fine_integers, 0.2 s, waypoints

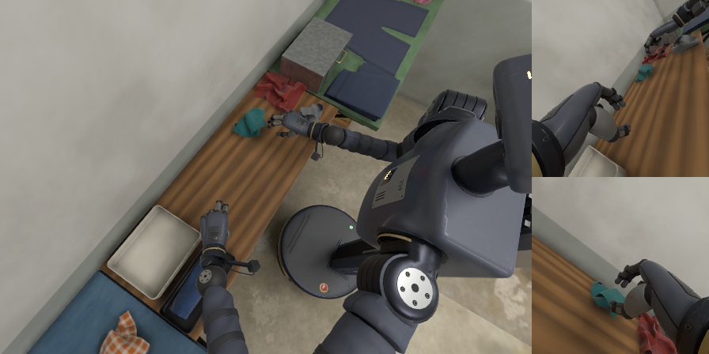R 500 -140 102, 66 10 -74, 73 11 67, 35, tips 15 22 124, 24 72 126, 6 72 125, -10 40 66, -21 39 60. L 466 246 132, 27 -39 -88, -50 72 -47, 35, tips 14 -22 124, 24 -72 125, 7 -72 125, -10 -40 66, -21 -39 60. Base. Camera 308 346 876, 14 -35 -92, -85 -51 7
50050,-13950,10223,16757,19375,7436,3472,1498,2209,12424,2379,7171,12576,638,7192,12508,-974,3995,6603,-2109,3880,5993,46592,24644,13227,-8745,27799,-6973,3479,1445,-2210,12410,2359,-7192,12550,671,-7186,12487,-1000,-4003,6612,-2119,-3895,5958,0,0,0

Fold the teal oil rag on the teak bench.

50308,-14020,9975,16770,19303,7457,3513,1504,2237,12427,2376,7140,12574,635,7199,12505,-1027,4016,6538,-2084,3872,5999,46573,24634,13247,-8744,27797,-6972,3486,1466,-2265,12415,2355,-7117,12547,668,-7193,12483,-1016,-4013,6560,-2091,-3886,5963,0,0,0
